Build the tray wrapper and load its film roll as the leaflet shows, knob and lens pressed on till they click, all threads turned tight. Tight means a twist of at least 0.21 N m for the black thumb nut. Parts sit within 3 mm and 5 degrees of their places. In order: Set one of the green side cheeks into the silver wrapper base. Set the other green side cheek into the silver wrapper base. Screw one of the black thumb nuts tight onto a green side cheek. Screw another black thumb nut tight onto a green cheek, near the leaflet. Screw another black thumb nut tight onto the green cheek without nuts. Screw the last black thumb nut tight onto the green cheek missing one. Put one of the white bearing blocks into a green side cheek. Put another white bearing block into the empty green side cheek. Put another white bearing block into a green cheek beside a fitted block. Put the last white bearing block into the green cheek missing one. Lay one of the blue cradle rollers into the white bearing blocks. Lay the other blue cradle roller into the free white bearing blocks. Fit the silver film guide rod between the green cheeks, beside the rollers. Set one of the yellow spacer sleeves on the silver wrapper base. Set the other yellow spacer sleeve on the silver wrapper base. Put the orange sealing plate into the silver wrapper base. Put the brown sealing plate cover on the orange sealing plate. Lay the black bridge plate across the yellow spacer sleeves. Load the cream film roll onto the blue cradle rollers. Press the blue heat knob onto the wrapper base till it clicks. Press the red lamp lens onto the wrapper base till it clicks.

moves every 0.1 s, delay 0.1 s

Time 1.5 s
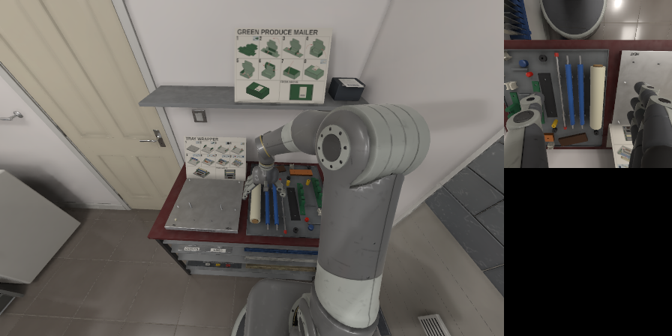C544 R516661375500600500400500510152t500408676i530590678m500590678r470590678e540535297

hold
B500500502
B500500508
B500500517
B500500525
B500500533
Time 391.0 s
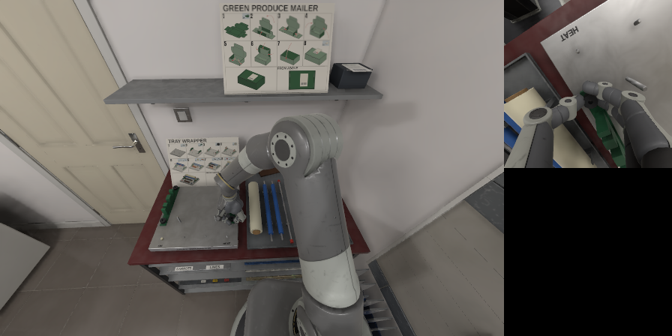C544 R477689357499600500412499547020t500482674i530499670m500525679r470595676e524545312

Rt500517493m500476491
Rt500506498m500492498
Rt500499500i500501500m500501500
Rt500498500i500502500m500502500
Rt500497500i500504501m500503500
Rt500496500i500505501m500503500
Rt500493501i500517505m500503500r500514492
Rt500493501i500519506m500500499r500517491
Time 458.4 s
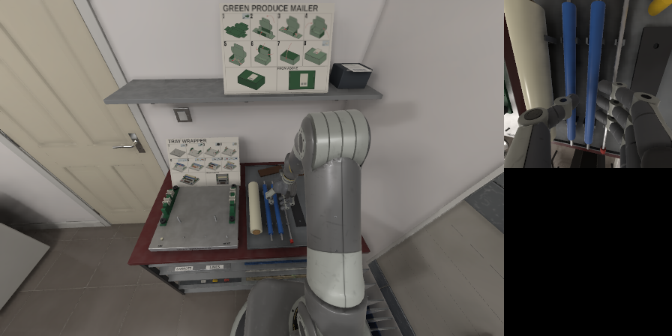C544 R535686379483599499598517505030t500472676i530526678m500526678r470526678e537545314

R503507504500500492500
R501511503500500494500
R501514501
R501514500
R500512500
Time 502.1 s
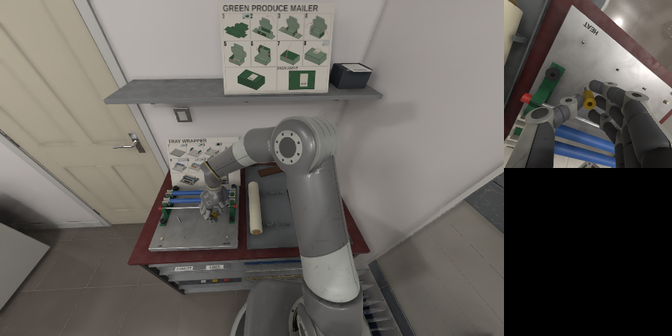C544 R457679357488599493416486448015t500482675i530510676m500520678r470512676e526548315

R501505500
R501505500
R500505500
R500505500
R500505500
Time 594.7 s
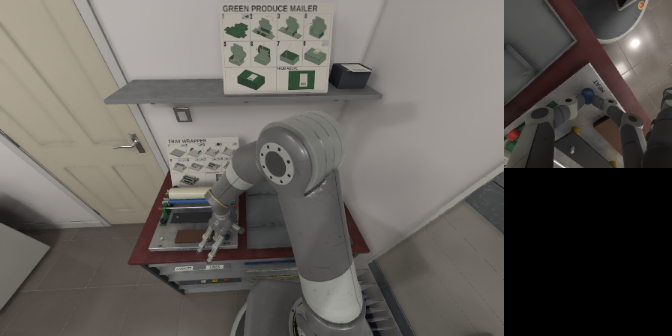C544 R472688337497600499439498421011t500482675i530625657m500516678r470625657e518539299

R500513499
R500514499
hold
R500514499m500495499
hold
Rm500494500
Rt500495503m500497500
R500512499t500485503m500506500
R500510499t500479502m500512500
R500507500t500478502m500514500
R500500500t500484500m500513501
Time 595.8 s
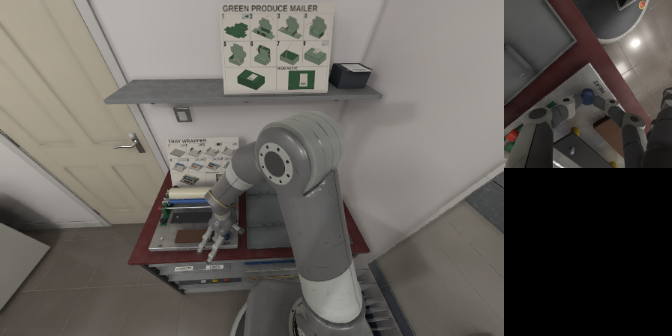C544 R472689336497600499439498421023t500473677i530625657m500520677r470625657e518540299

R501493500t500499499m500505500
R501493500t500505498m500501500
R500496500t500507499m500498500
hold
Rt500503500
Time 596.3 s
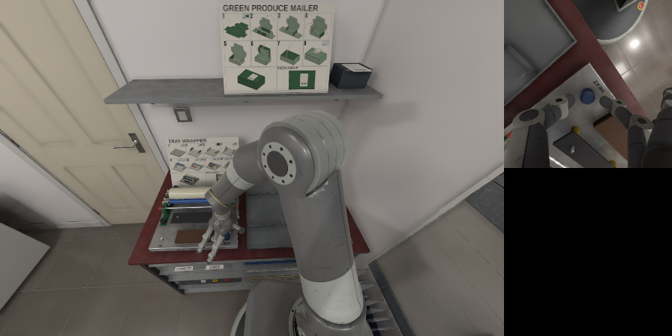C544 R472687336497600499439497421042t500465676i530625657m500531678r470625657e519539298

R500500500
R500502500
R500505500
R500507500
R500507500
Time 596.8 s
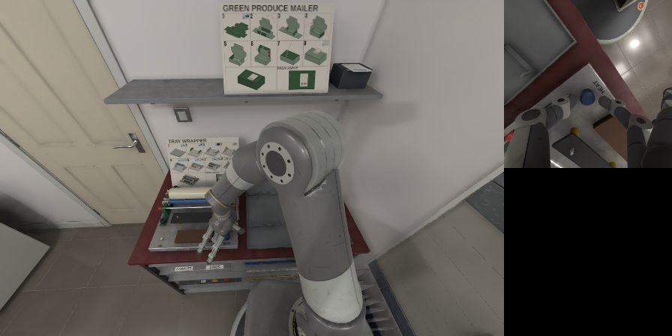C544 R472688336497600499439497421038t500468676i530625657m500530678r470625657e519539299

R500505500
hold
hold
Rt500505500m500495500
Rm500490500
Rt500505500m500495500
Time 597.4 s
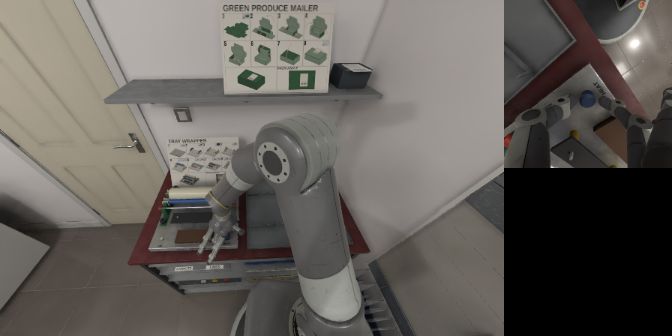C544 R472690336497600499439497421036t500469676i530625657m500529678r470625657e518540300

Rt500505500m500495500
Rt500501500m500499500
Rt500506498i500497503m500490497r500498502
Rt500510496i500493506m500483494r500494505
Rt500513495i500493506m500479492r500491508
Ri500492506r500492507
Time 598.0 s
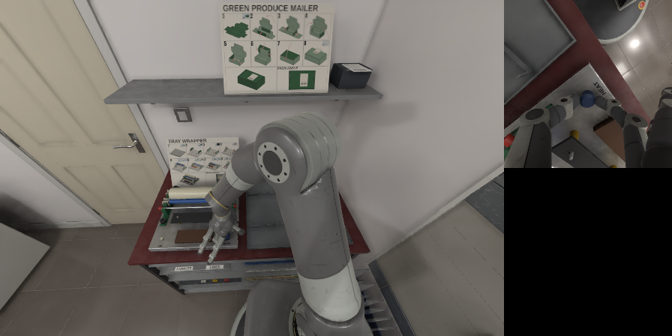C544 R472690336497600499439497421025t500474676i530622659m500522678r470623659e518540300

Rt500513496i500492506m500479492r500492506
Ri500492506r500492506
Ri500492505
Ri500492505r500498501
Ri500492505
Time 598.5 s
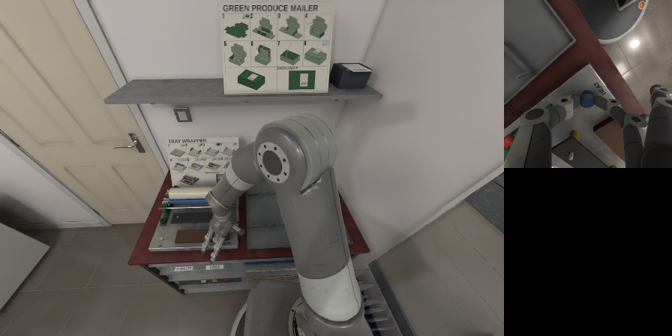C544 R472690336497600499439497421024t500474676i530610669m500522678r470609670e518540300

Ri500492505
R500499500i500494503r500497502
Rr500495503
hold
Ri500497501r500498501
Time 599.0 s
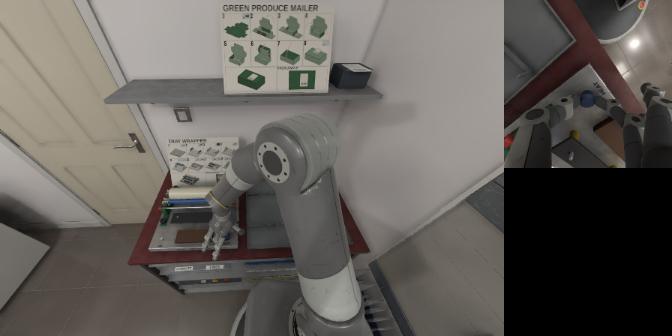C544 R472690336497600499439497421024t500474676i530599675m500521678r470605672e518540300

Ri500496501r500498501
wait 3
Ri500500501r500498501
hold
R500498500
hold
hold
Rt500509497m500487495r500499500
Rt500502499m500497499r500499500
Rt500499500m500501500r500501500
Rt500498500m500502500
Rt500497500m500503500
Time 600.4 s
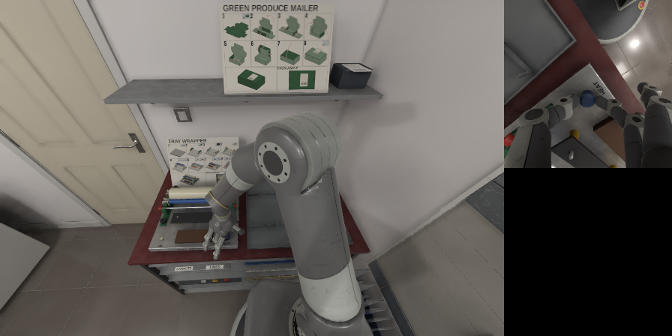C544 R472690336497600499439497421027t500473676i530595677m500523678r470601674e518540300

Rt500495500i500504498m500506500r500502498
Rt500495500i500516491r500510493
Rt500497500i500521487r500517489
Rt500499500i500520487r500516489
Ri500515489r500512490
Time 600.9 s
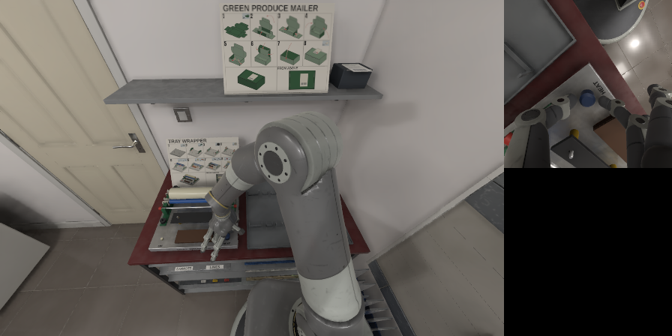C544 R472690336497600499439497421038t500468676i530612667m500529678r470614666e518540300

R501497500t500501500i500510492m500499500r500508493
R501489500t500505499i500503497m500493498r500507494
R505481501500501500500t500501500i500503497m500499500r500507494
R517478503500504500500t500506499i500499501m500492498r500502498
R532480505500507500500t500501500i500502498m500501501r500503497
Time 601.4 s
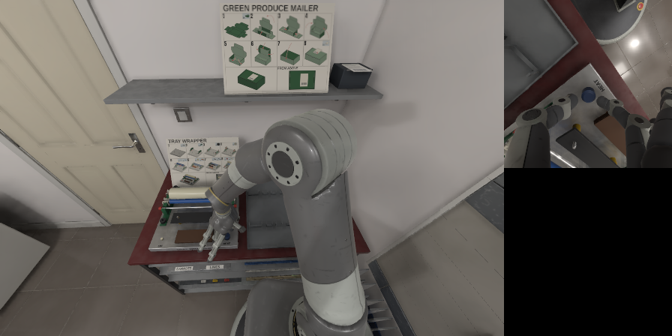C544 R474684336497600499438497422033t500470676i530623658m500526678r470623659e521538297

R543486507499509500500
R549491508499510500500
R551495509500511499500
R551497508500512499500
R551499508499512499500
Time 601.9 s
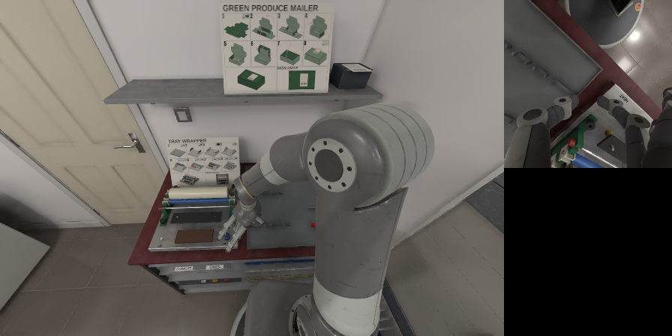C544 R499678341497600499424497435032t500471675i530625657m500526678r470625656e533532289

R552500509499512500500
R551500509500512500500
R551499508500512499500
R551500508500512499500
R551500509500513499500
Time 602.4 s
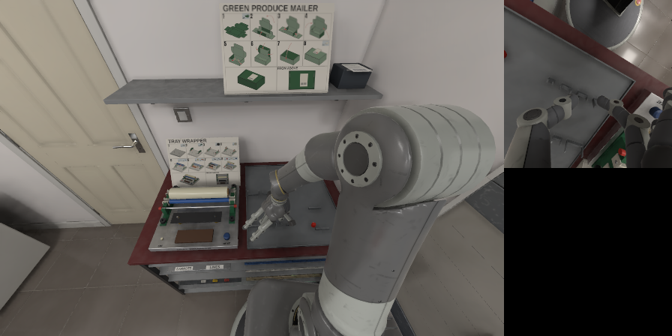C544 R528677346496600499411496455032t500471676i530625657m500526678r470625656e542530286

R551500509500513499500
R551501508500512499500
R551502508500512499500e510504509
R552503509500511499500
R550505509500511499500
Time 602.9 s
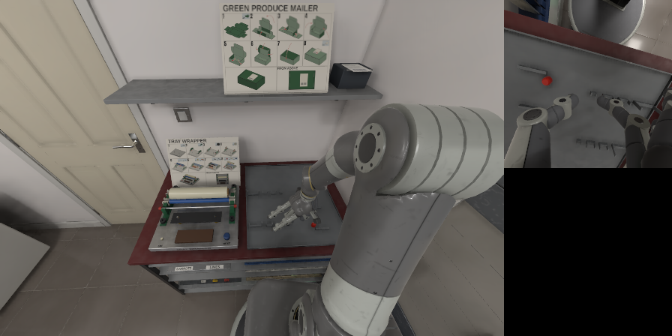C544 R556678350496600500403496477032t500471676i530625657m500526678r470625656e549532289

R548509508500510500500
R541512507500508500500
R532515505500507499500
R518516502500505499500
R507515501
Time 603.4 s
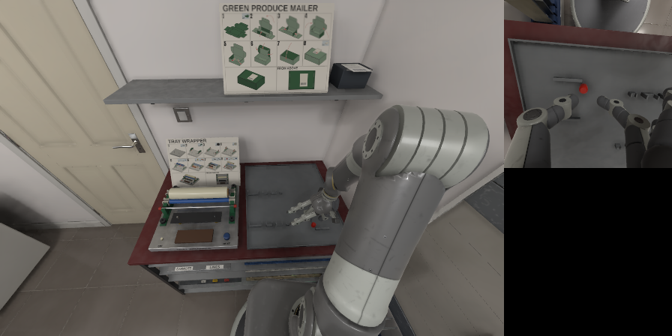C544 R579685354496600500400496494032t500471676i530625657m500526678r470625656e558536298

R502508500
hold
hold
R499500500
hold
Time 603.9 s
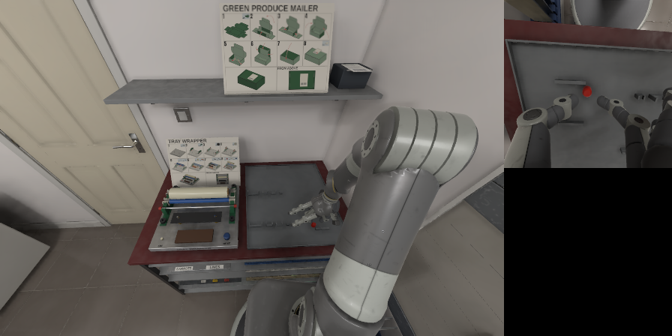C544 R580687354496600500400496494032t500471676i530625657m500526678r470625656e559538301

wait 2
R499501500
hold
R500500500
hold
R500500500500501500500
R500504500
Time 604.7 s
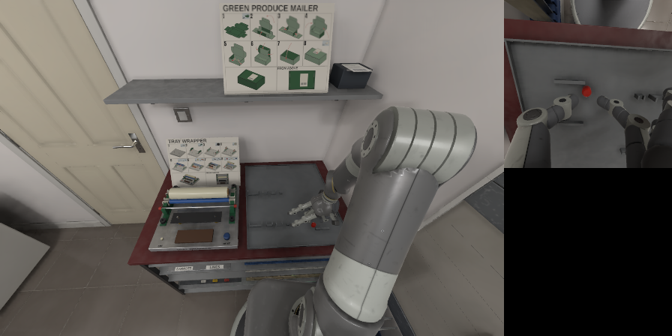C544 R580688354496600500400496494032t500471676i530625657m500526678r470625656e559538301

R501509501
R501513501
R500514501
R500513500
R500511500
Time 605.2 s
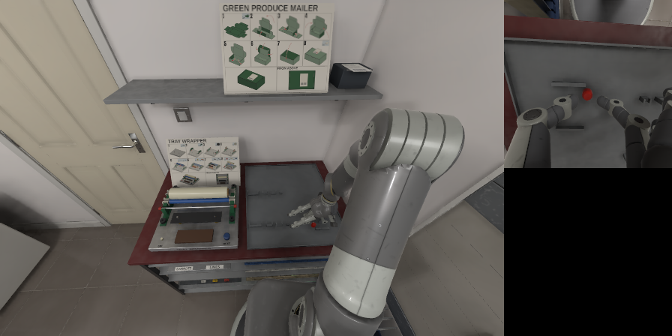C544 R580693355496600500400496495032t500471676i530625657m500526678r470625656e561541305

R500509500
R500506500
R500503500
hold
hold
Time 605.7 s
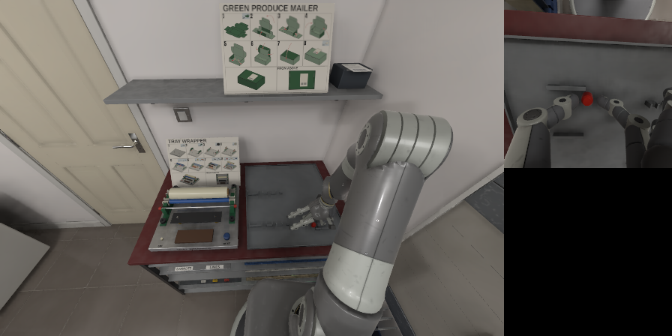C544 R580697355496600500400496495032t500471676i530625657m500526678r470625656e562543308

Rt500505500m500494500
Rm500495499
Rt500507498i500497503m500488496r500497503
Rt500503500i500500501m500496500r500500501
Rt500503501m500497501
Rt500506498i500498502m500492497r500499501
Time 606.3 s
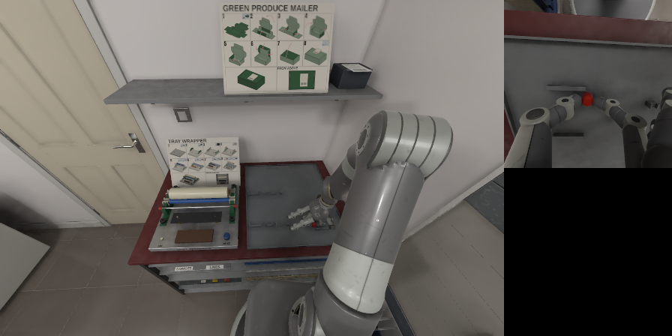C544 R580697355496600500400496495019t500476675i530624658m500519677r470624657e562543308

Rt500515494i500495504m500478490r500495504
Rt500522490i500492506m500468483r500492507
Rt500520491i500492506r500492506
Rt500521491i500492506m500468484r500492506
Ri500492505r500492506
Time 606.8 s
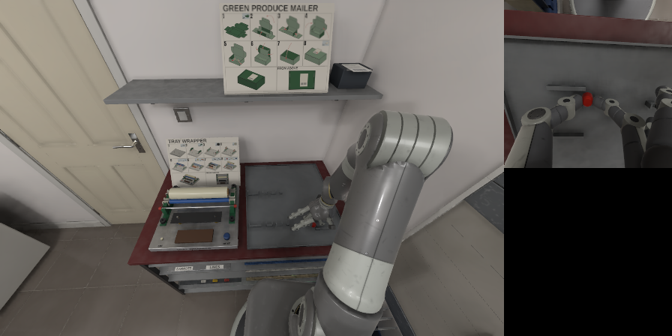C544 R580697355496600500400496495015t500479675i530616664m500517676r470617663e562543308

Ri500492505r500492505
Ri500492505r500492505
R500497500i500492505
R500488500i500492505r500493504
R497479499i500493504
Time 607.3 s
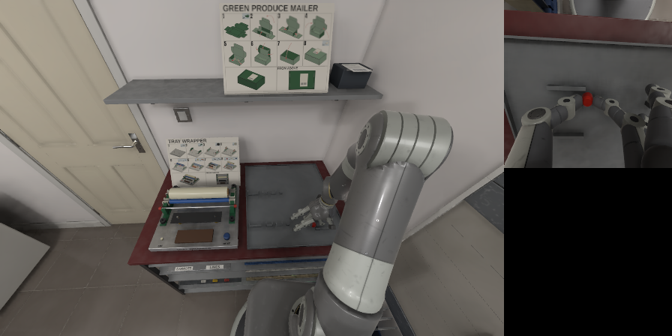C544 R580697355496600500400496495015t500479675i530604672m500517676r470606671e562543308

R489472498
R478469497r500497501
R466472497
R456479496i500499500r500497501
R451486495r500496502
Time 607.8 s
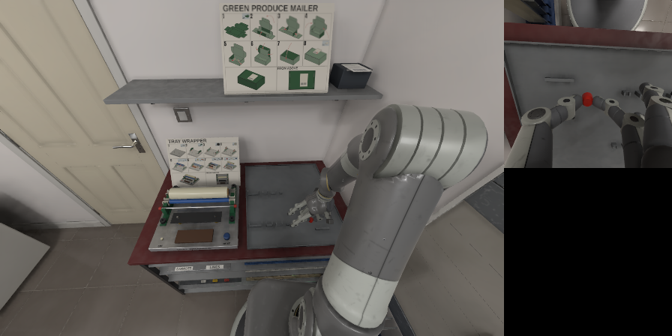C544 R570682354497600500400497495015t500479675i530598676m500517676r470599675e554535296

R450491494
R449495494i500498501
R449497494
R449498495e482498495
R449500494
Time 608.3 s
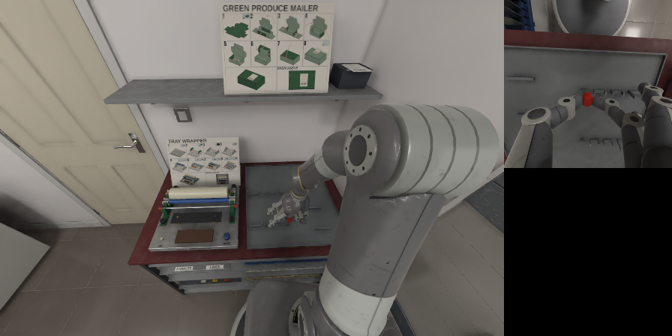C544 R542677350497600500400497495015t500479675i530595676m500517676r470595677e544531288

R449501494
R449500494500501501500
R449500494
R449500494
R449500495
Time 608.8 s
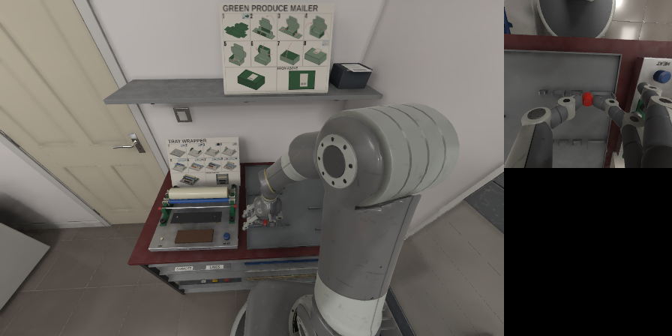C544 R514678347497600500400497496015t500479675i530595677m500517676r470595677e535531288

R449499495
R449500494
R449500494
R448500494
R449500495501500501500
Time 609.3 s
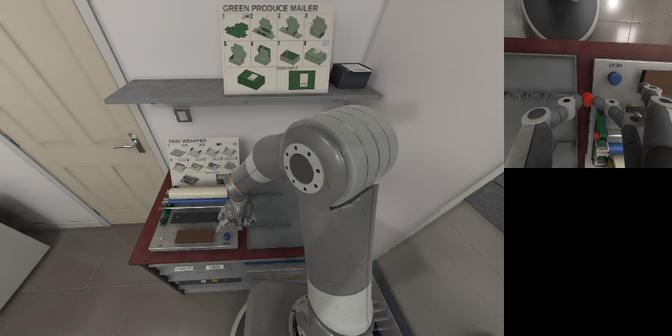C544 R485678344497600500400497496015t500479675i530595677m500517676r470595677e525534291

R449500495
R449499494e475509503
R449500494e473510502
R449500494
R449500495
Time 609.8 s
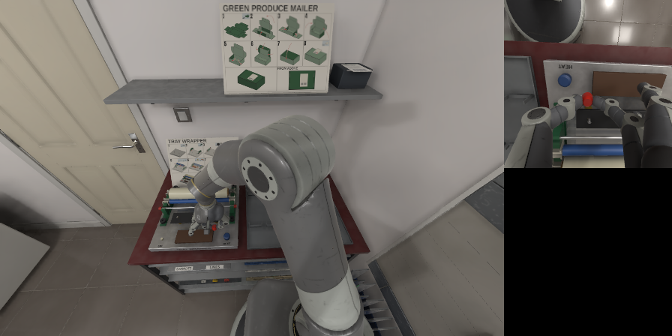C544 R456678340497600501400497496015t500479675i530595677m500517676r470595677e511539293

R450500494
R450500494
R449500494500501501500
R449502494
R450504494
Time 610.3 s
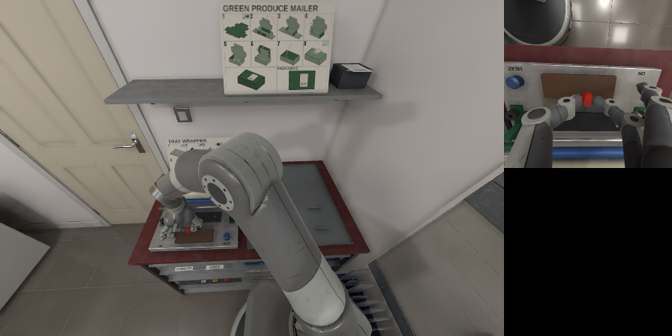C544 R427678337497600501400497497015t500479675i530595677m500517676r470595677e496548295

R450505495
R453508495
R461512496501500501500
R472514497
R485515498
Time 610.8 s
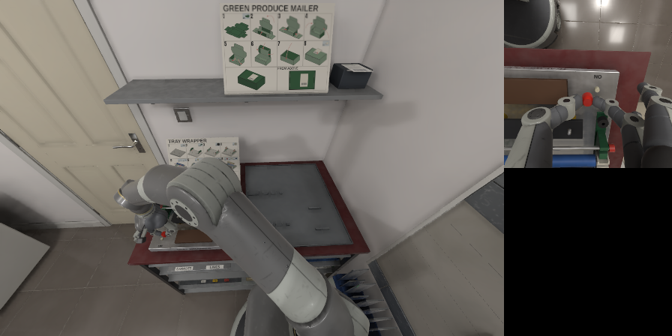C544 R401682334497600501400497497015t500479675i530595677m500517676r470595677e480562296

R495513500
R500507501
hold
hold
hold
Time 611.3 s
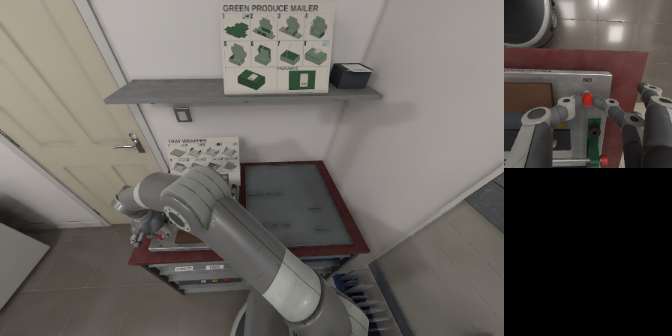C544 R397687334496600501400496497015t500479675i530595677m500517676r470595677e476566297

hold
hold
hold
R501499500
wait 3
R500500499
R500501498500500499500
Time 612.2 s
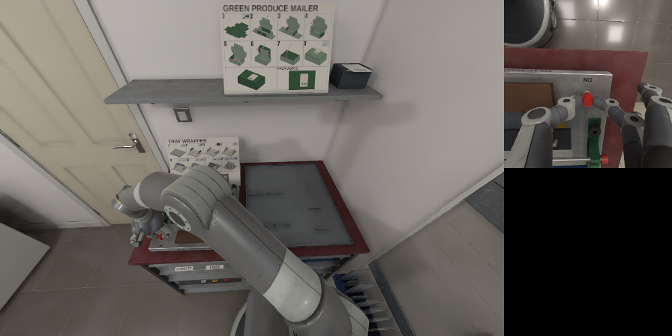C544 R397687334496600501400496497015t500479675i530595677m500517676r470595677e477566297

R500502498499500498500
R500503499
R500504500
R501504500
R501504500
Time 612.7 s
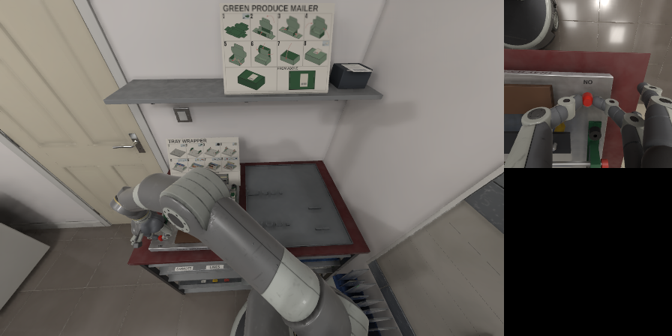C544 R397689333498600500400498497015t500479675i530595677m500517676r470595677e475567297

R501504500
R500503500
hold
hold
hold
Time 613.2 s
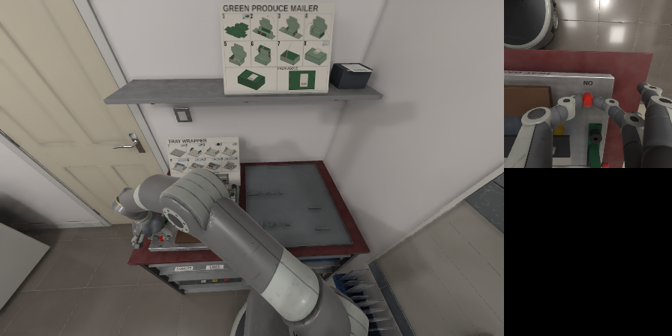C544 R397690333498600500400498497015t500479675i530595677m500517676r470595677e475568298

Rt500525489m500462479
R501500500t500526488m500460477
hold
R500501500t500526488
R500502500
R501503500
R501504500
R500505499
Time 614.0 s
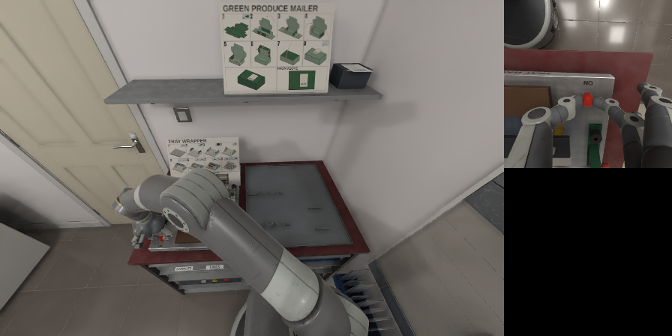C544 R397690333497600501400497497015t500479674i530595677m500517676r470595677e475569298

R500506499
hold
hold
R501507500
R501509500
R501510500
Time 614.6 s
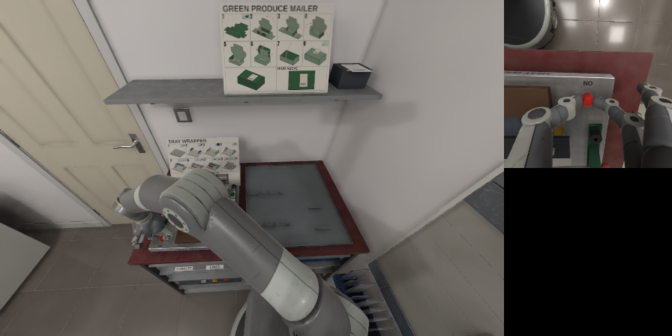C544 R397691333497600501400497497014t500479674i530595677m500517676r470595677e474569298

R500511499
R500512499
R500513499
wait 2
R501511499
R501508499
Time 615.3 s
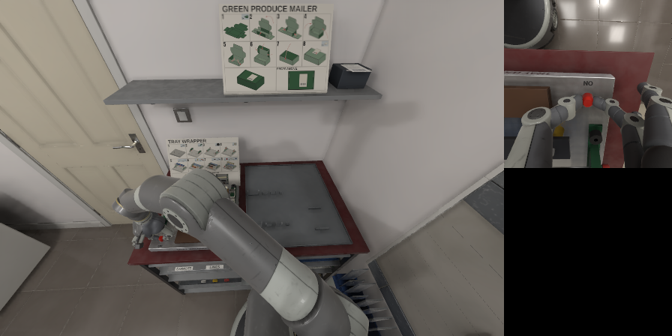C544 R397691333497600501400497498014t500479674i530595677m500517676r470595677e474569298

R500505499
R500503499
R501500499
R501498499
hold
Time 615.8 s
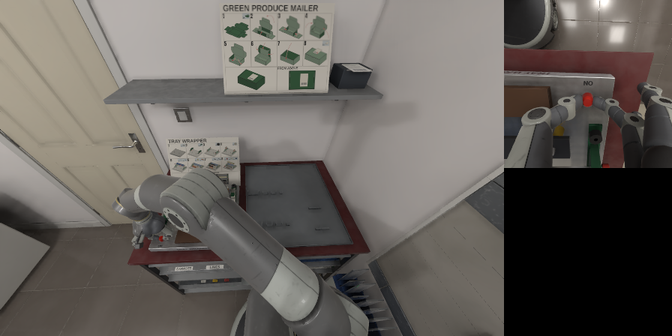C544 R397690333498600501400498497015t500479674i530595677m500517676r470595677e475568298

hold
hold
R501499500
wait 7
Rt500519492m500471486
Rt500506498m500491497
Rt500499500m500501500
R500500500t500498500m500502500
Rt500497500m500502500
Rt500497500
Rm500501500
Ri500505497m500502500r500505497
R501497500t500495500i500517491m500507500r500517491
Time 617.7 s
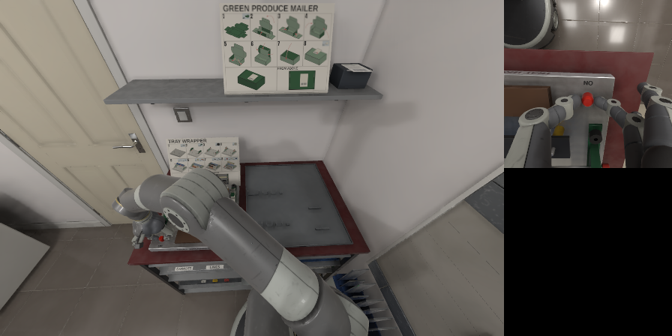C544 R397691333498600500400498497023t500475675i530595677m500521677r470595677e475569298

R501488499t500486501i500517491m500515501r500517491
R500477499t500486501i500516490m500515501r500516490
R500466500i500511492r500511492
R501458500i500509493r500509493
R503452500t500497500i500508493r500508493
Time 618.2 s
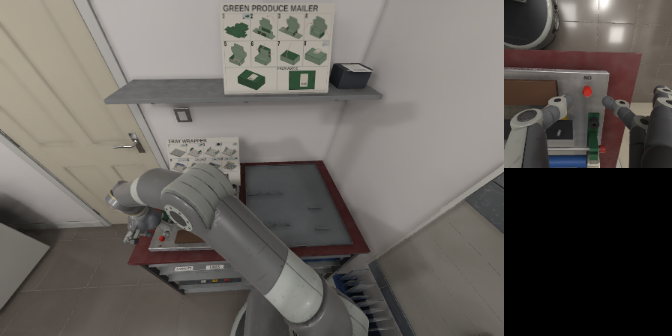C544 R398679333497600501400497497052t500461676i530617663m500537678r470617663e478564296

R504449500i500506495r500506495
R508452500i500504496m500501500r500504496
R513460500i500505496r500504496
R519479500
R521496501i500503497r500505496
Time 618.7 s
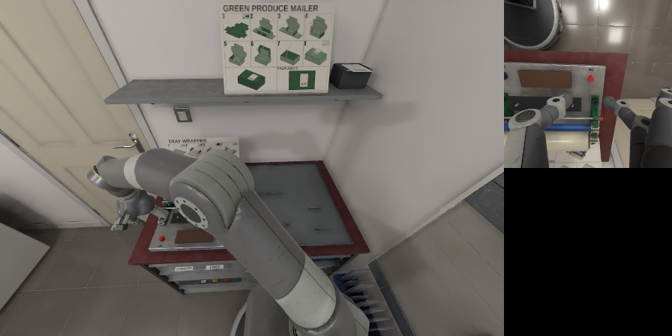C544 R402654333497600501400497497055t500460676i530623658m500538678r470621660e487553292

R513502501i500501499
Rr500503497
hold
hold
hold
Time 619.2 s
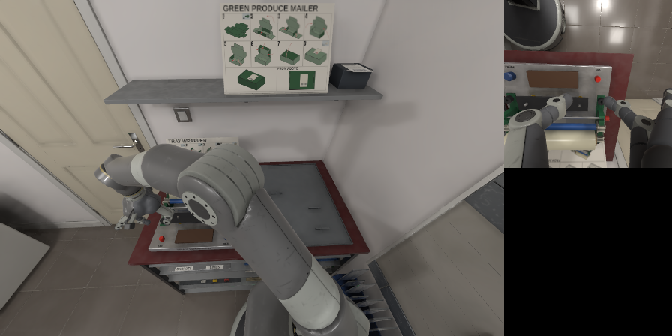C544 R407654333498600500400498497055t500460676i530625656m500538678r470625657e491549291

hold
hold
hold
hold
hold
